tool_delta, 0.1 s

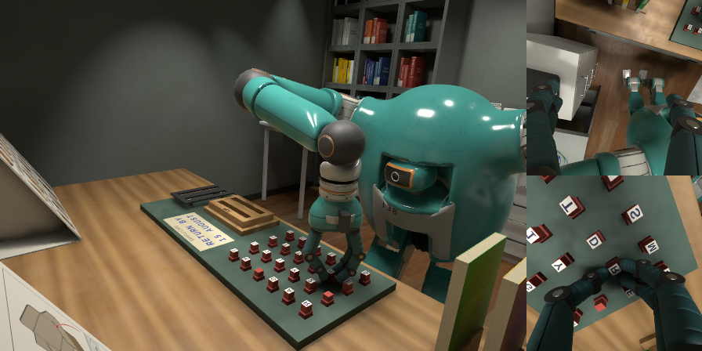R 135 336 542, 4 100 5, 99 -5 15, 11, tips 0 -14 145, 12 14 146, -12 14 146. L 472 54 484, -1 100 1, -77 -1 64, 126, tips 0 75 145, 12 -74 147, -12 -74 147. Base. Camera 376, 1 29 96, 100 -4 0

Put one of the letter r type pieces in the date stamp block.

R499499500500500500493t500503500i500495500m500495500 L500500500
